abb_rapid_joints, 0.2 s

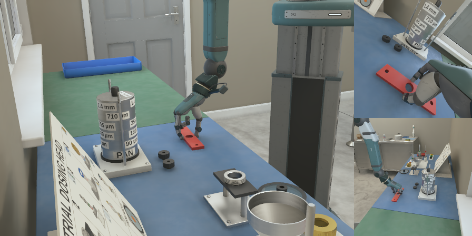R joints 37 74 105 -36 15, 474 -283 15, 11 11 -99, 66 -75 0, 22, tips 15 20 124, 16 69 125, 7 44 63. Torso joints 830. Base. Camera 1553 210 494, -85 -42 -33, -43 90 -4
MoveAbsJ [37.0,73.8,104.9,-36.4,14.7], vmax, fine, tool0;
g_MoveTo 21.7;
Set_thumb [14.8,20.2,124.3];
Set_index [15.6,69.5,125.1];
Set_middle [6.6,44.2,63.3];
Set_torso [829.8];
Set_base [0.0,0.0,0.0];

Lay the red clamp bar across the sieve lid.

MoveAbsJ [37.0,71.5,106.7,-35.8,14.7], vmax, fine, tool0;
g_MoveTo 6.6;
Set_thumb [16.2,36.6,121.1];
Set_index [17.5,53.4,121.0];
Set_middle [6.6,44.3,63.4];
Set_base [-0.2,0.0,0.0];
